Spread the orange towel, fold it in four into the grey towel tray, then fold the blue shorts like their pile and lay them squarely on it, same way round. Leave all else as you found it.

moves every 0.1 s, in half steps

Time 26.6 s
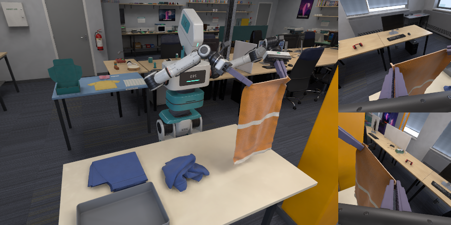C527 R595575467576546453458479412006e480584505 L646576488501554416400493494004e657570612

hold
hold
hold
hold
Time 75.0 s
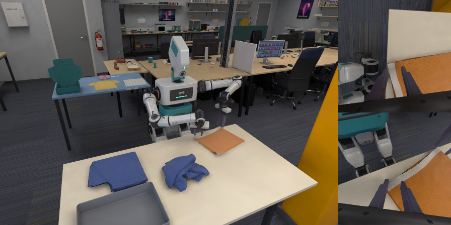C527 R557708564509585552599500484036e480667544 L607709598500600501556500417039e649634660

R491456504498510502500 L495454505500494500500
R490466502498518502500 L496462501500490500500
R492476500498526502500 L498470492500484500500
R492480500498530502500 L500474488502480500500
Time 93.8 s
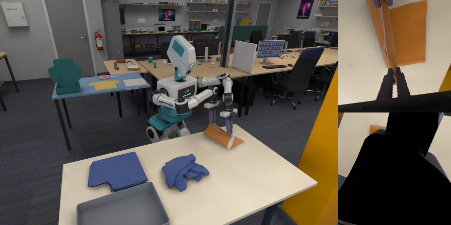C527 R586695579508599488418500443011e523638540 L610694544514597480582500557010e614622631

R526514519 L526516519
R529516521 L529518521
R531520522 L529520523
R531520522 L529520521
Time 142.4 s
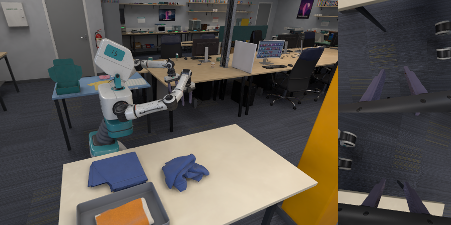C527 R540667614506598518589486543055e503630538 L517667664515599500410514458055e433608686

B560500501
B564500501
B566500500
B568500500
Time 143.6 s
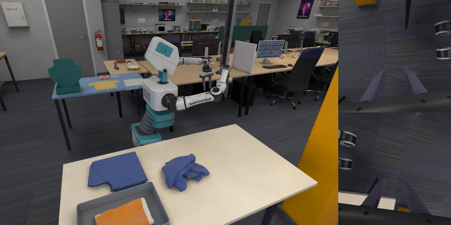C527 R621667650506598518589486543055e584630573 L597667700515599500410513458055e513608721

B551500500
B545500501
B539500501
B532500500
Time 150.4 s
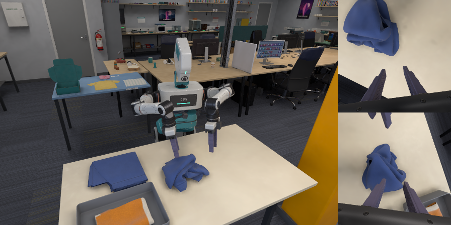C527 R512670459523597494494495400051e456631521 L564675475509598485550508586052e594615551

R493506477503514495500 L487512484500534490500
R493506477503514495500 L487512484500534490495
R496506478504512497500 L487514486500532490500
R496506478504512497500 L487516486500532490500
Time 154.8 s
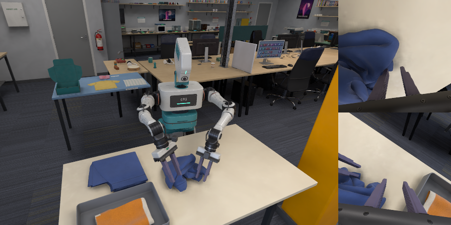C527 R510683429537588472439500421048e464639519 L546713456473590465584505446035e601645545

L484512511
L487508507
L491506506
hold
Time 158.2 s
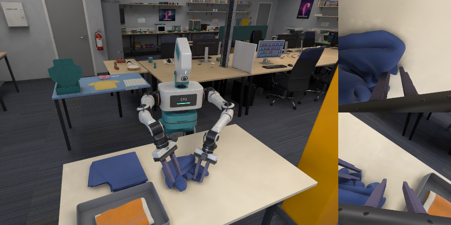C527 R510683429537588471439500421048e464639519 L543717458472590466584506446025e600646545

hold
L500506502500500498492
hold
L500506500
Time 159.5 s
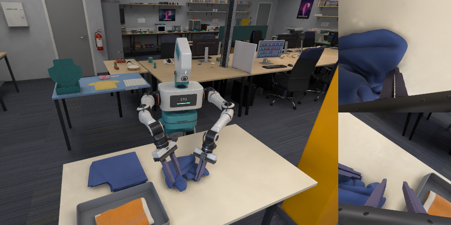C527 R510683429537588471439500421048e464639519 L542716458472590466584506446004e601646545

L500506500500500500495
hold
hold
hold
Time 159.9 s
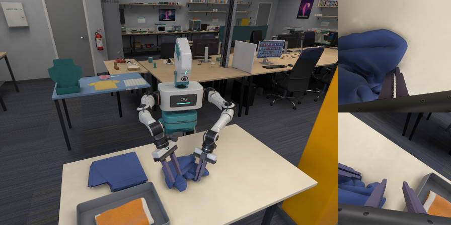C527 R510683429537588471439500421048e464639519 L542716458472590465584506446005e601646545

hold
hold
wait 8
R498498502 L510500500
R495494505 L520492500502500498500
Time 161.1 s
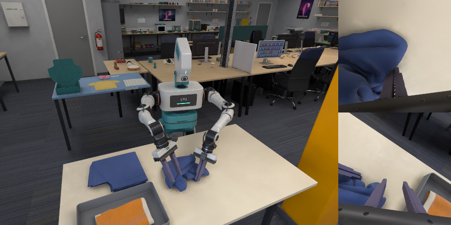C527 R510683429537588471439500421048e464639519 L543716459472590466584506446003e601646545

R492490510 L532480498
R491486514 L540468498
R487486517500498498500 L546460503
R486486519500494498500 L547454511
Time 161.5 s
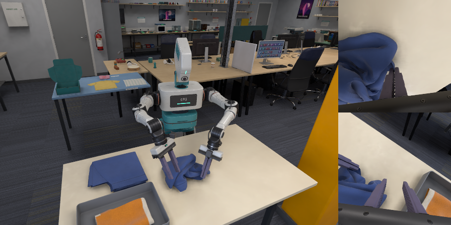C527 R508681432537588471439500421048e456639519 L550711458473590466584505446003e607643547

R484486522499490496500 L544448516498504500500
R485486526499484494500 L539448521496506503500
R483488526499482494500 L536446525496506503500
R483488526501482494500 L534444528496508503500
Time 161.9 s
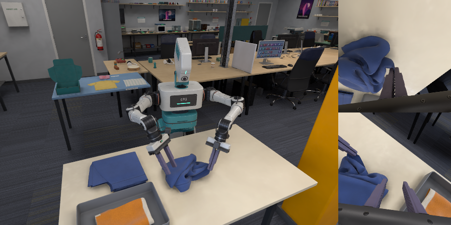C527 R505677437543586474448501415048e447640521 L560699463470589464582505443003e618637552

R481488528501482494500 L532442528496508503500
R482490530499482494500 L531442530496508503500
R481490528499482494500 L527442531496508503500
R483490528499482494503 L527442531496508503500
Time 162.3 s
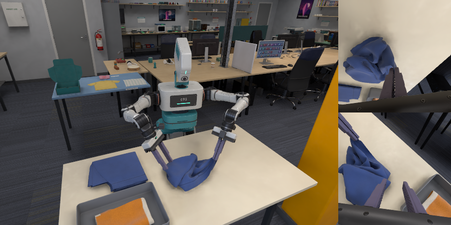C527 R500675443550584480460502408048e439642523 L567686470467587463579504438003e628633559

R488492529501482494500 L526442529496506503500
R490494529501482494500 L526442529498506502500
R491494528499482494500 L524442530498508502500
R491492528499484494500 L522444530496508503500
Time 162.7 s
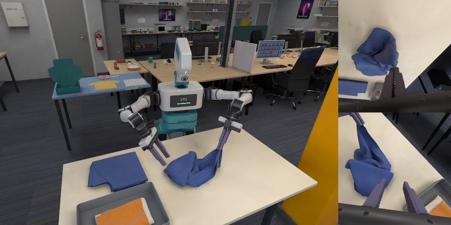C527 R498673449556582486472503404051e434644525 L572674475463585462576504435003e634629566

R494492530499484494500 L523442532496506503500e523480532
R494492530499484494500 L523442532496506503500e521478531
R493494528501484494500 L521442532496508503500
R495494527501484494500 L519442533496508503500
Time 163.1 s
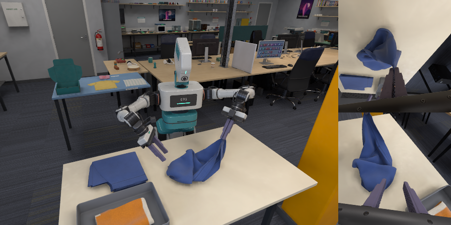C527 R496671456561579493485503401051e430645526 L578660483459583461572503430003e640625573

R498494529499482494500 L519440533498506502500
R498494529499484494500 L519440535498506500500
R500496529499484496500 L517440535496508501500
R500494529499484496500 L517440535496508503500
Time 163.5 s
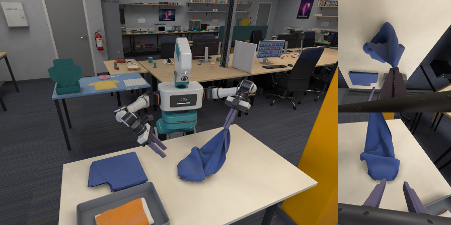C527 R496670463565576500498502400051e428647528 L582647491456581461568502427003e643622578

R502494530499484494500 L515440536496506503500
R502496530501484494500 L513440536496506503500
R504496530501484494500 L512440538496508503500
R506496529499484494500 L512440536496506503500
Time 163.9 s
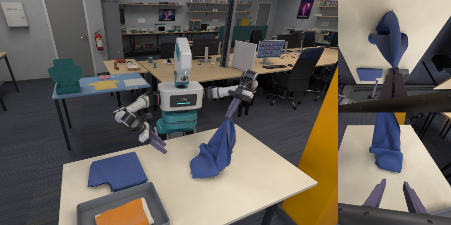C527 R497669469568573508510502401051e426648529 L585633499452579461564501424003e644620583

R506496527499484494500 L509446535496506503500
R505498524499486496500 L506452529498506500500e499482515
R506500517500490498500 L506464521498504500500e498484511
R502500512500494498500 L503474516e498488509
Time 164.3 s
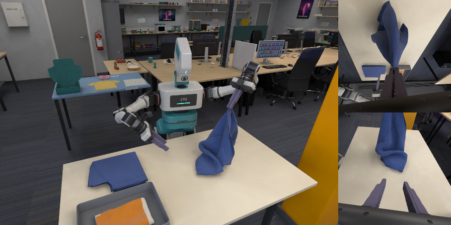C527 R498668474569571514520500402051e425649529 L587623505450577461562500421003e645617586

R501500506 L502486508
L500496502500502500500
L500500500
hold
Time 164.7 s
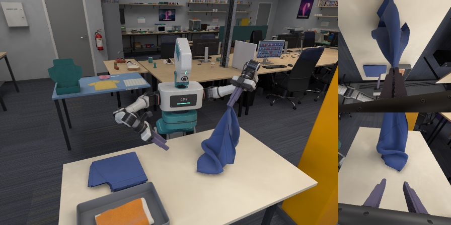C527 R498668475569571515521500402051e425650529 L587621506450577461561500421003e644616587

hold
hold
hold
hold
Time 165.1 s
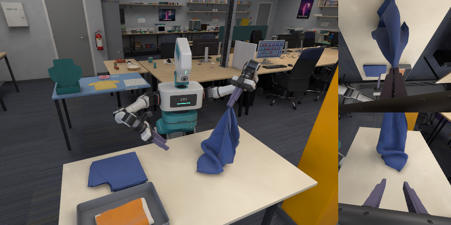C527 R498668475569571515521500402051e425650529 L587621506450577461561500421003e644616587

hold
hold
hold
hold
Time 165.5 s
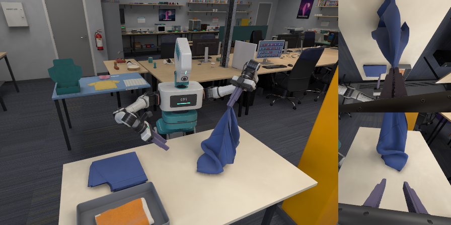C527 R498668475569571515521500402051e425650529 L587621506450577461561500421003e644616587

hold
hold
hold
hold
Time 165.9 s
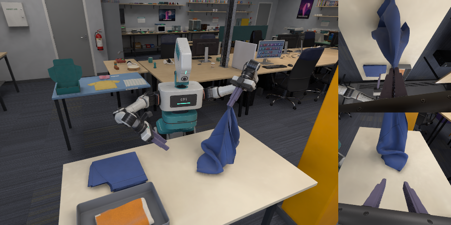C527 R498668475569571515521500402051e425650529 L587621506450577461561500421003e644616587

hold
hold
hold
hold
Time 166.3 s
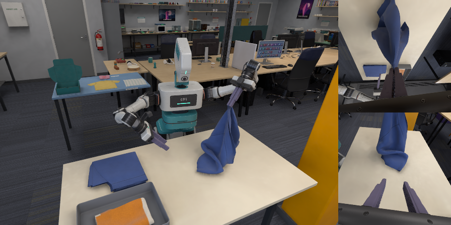C527 R498668475569571515521500402051e425650529 L587621506450577461561500421003e644616587

hold
hold
B500500501
B501500510
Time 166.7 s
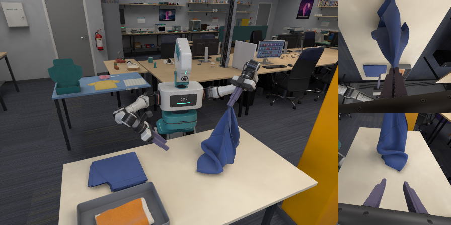C527 R498668475569571515521500402051e425650529 L587621506450577461561500421003e645616587

B504500526
R504500499 B507500543
L504500501 B508500554
R502500502500498500500 B509501556
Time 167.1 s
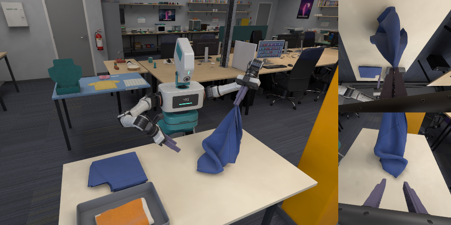C527 R513669471567571522531500405051e437650516 L598621511454577457568500427003e648616599

B508501550
B505500536
B502500517
R494498499500502500500 L496498499
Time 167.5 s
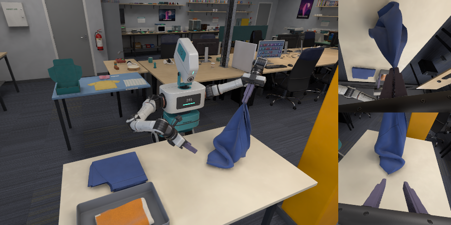C527 R534668469563571531544500410051e451650504 L614621520460577451577500437003e651616611

R496500499
hold
hold
hold
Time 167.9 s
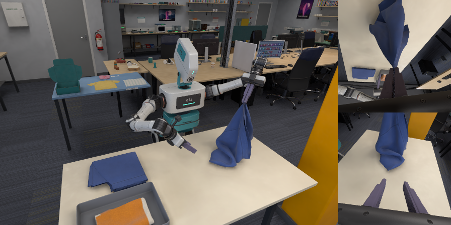C527 R533668469564571531543500410051e450650505 L613621520460577451577500436003e650616611

hold
hold
hold
hold
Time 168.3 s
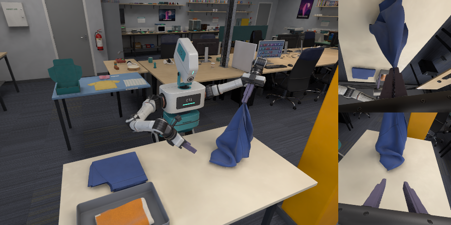C527 R533668469564571531543500410051e450650505 L613621520460577451577500437003e651616611

hold
hold
hold
hold
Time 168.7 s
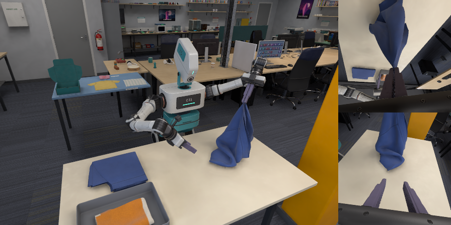C527 R533668469564571531543500410051e450650505 L613621520460577451577500437003e651616611

hold
hold
hold
hold
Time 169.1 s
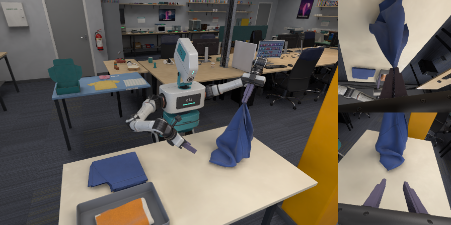C527 R533668469564571531543500410051e450650505 L613621520460577451577500437003e651616611

hold
hold
hold
hold
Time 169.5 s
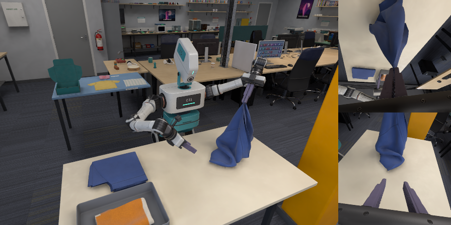C527 R533668469564571531543500410051e450650505 L613621520460577451577500437003e651616611

hold
hold
hold
hold
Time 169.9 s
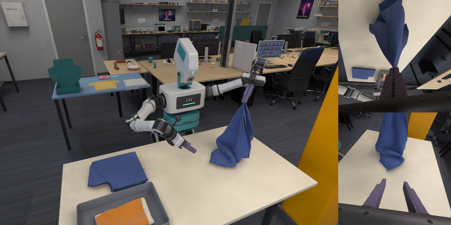C527 R533668469564571531543500410051e450650505 L613621520460577451577500437003e651616611

hold
hold
hold
hold
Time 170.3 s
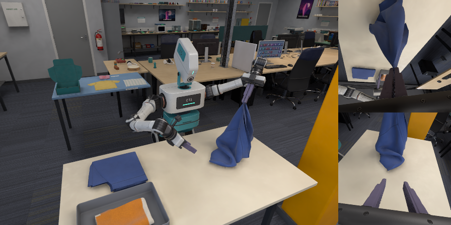C527 R533668469564571531543500410051e450650505 L613621520460577451577500437003e651616611

hold
hold
hold
hold
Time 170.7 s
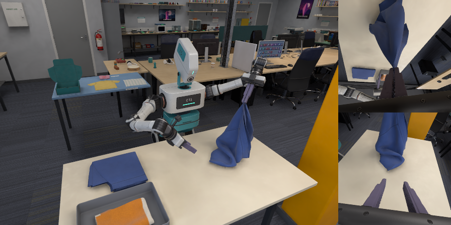C527 R533668469564571531543500410051e450650505 L613621520460577451577500437003e651616611

hold
hold
R507498505 L497504507502500500500
R517494511498500502500 L495508513504502499500
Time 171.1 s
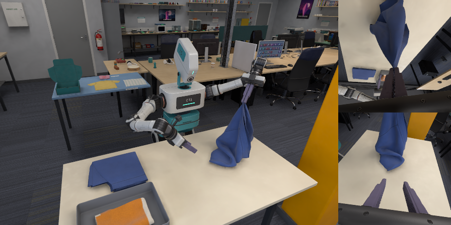C527 R534668470564571530543500410051e450650505 L612622521460578452577500436003e651616611

R528492517499500504500 L492514520505502497500
R535492523499500504500 L489520527509502496500
R542490528497502505500 L488524531512502498500
R547488529497502507500 L485528536512504498500
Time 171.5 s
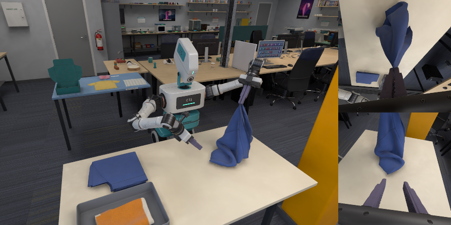C527 R543666475561574529542500409051e453648504 L610627527461582458576503435003e651617613

R549490531497500507500 L483532538513504495500
R549494529497502505500 L483532538513504495500
R546496527497502505500 L483532538514504497500
R544496526497500507500 L484534540514504497500
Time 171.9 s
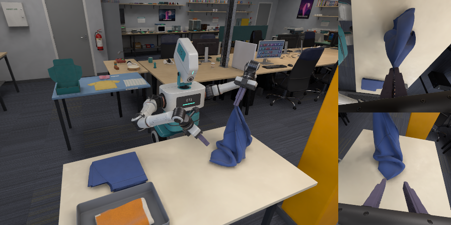C527 R552665480558577527541500409051e459646503 L607633534462586466574506433003e653618615

R544498526497500507500 L486536540513504495500
R542502524497502505497 L483536538511504496500
R540502525497502505497 L481536539512504498500
R540504525497502505500 L483536538512504498500e503502516
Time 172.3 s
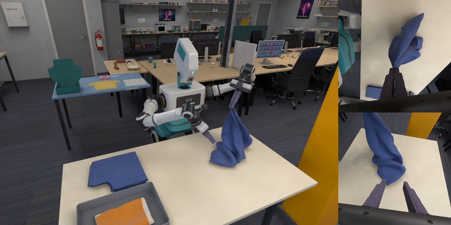C527 R562665486554580525541500409051e466644502 L603641543464590475573510432003e654621618

R541506522497500505500 L485538538511504496500e503502516
R539506523499500504500 L483538538509504496500
R539508521499502504500 L483540538512504498500
R539510521497502505500 L483540538512502498500
